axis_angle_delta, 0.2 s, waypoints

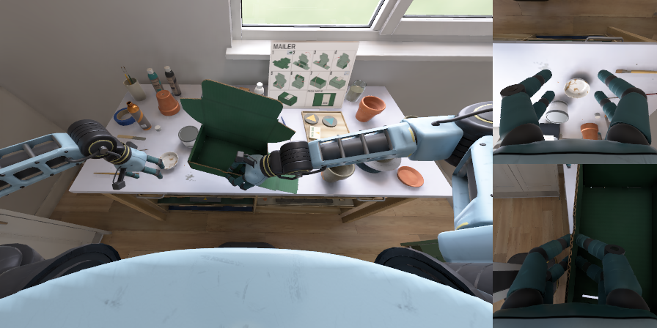R 352 46 919, 12 71 -69, 99 -10 7, 0, tips 18 -6 131, 19 6 129, -19 5 127, -19 -7 131. L 383 345 887, 16 0 -99, 0 100 0, 65, tips 18 40 131, 19 -41 131, -19 -41 131, -19 40 131. Base. Head 1 60. Camera 120 2 1394, 50 1 -86, 1 -100 0

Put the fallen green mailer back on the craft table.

right position: -1.9 -2.6 -2.9; rotation: -0.85 0.15 0.50 10.0; thumb: 0.0 2.1 -1.2; index: 0.0 -3.5 -2.7; middle: 0.0 -2.6 -1.8; ring: 0.0 3.3 -2.4
left position: 0.0 0.0 0.0; rotation: -0.94 -0.34 -0.08 0.1; gripper: 6.5; thumb: 0.0 0.0 0.0; index: 0.0 -0.1 0.0; middle: 0.0 0.0 0.0; ring: 0.0 0.0 0.0
base: 0.0 0.0 0.0
